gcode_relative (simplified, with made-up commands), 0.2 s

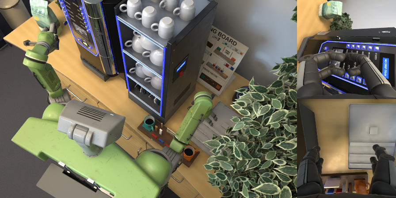R 543 -252 130, 24 -5 -97, -21 -98 0, 126, tips 18 -74 146, 18 75 146, -18 74 147, -18 -74 147. L 419 494 519, 80 43 -41, 40 11 91, 0, tips 0 0 147, 18 -11 108, -18 -11 108, -18 11 108. Base. Camera -109 -300 1493, 39 23 -89, 48 -88 -2

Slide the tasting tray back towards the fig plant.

M2
